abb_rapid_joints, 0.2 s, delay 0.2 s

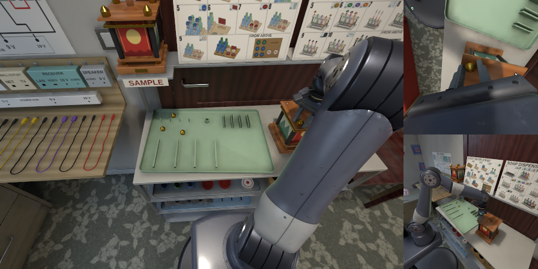R joints 34 31 78 0 71 -155, 452 -259 195, 0 0 -100, 85 53 0, 31. Torso joints 492. Base. Camera 16 148 691, 62 -3 -78, -6 -100 0
MoveAbsJ [33.6,30.8,77.9,0.2,71.4,-155.5], vmax, fine, tool0;
g_MoveTo 30.7;
Set_torso [491.8];
Set_base [0.0,0.0,0.0];

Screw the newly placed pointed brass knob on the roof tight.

MoveAbsJ [33.7,30.9,77.8,0.1,71.5,-155.5], vmax, fine, tool0;
g_MoveTo 17.7;
Set_base [-0.1,-0.1,0.0];
